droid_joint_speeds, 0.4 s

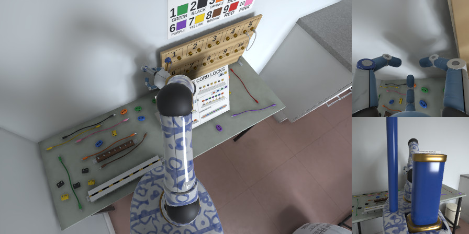R joints 7 40 -18 110 113 65 16, 664 -21 269, 77 55 -33, -6 -45 -89, 41, tips 0 -29 133, 25 14 132, -25 14 132. Torso joints 586. Base. Camera 86 42 1016, 38 -16 -91, -30 -95 4

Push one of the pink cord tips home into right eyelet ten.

[-0.38, 0.10, 0.12, -0.32, -1.26, -0.02, -0.77, 0.71, 0.000, 0.000, 0.000, 0.000, 0.000, 0.000, 0.000, 0.000, 0.000, -0.002, 0.000, 0.000, 0.000]
